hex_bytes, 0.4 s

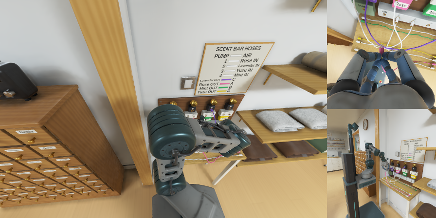R 200 561 362, -14 89 43, 87 32 -37, 4, tips 0 -14 157, 15 0 157, 0 9 158, -11 0 158. Base. Camera 811, 0 66 75, 100 0 0

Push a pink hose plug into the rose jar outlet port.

AC680493E7C07FC9F1FFF80080D8008008007F38007FF7F380D8007F3800800800
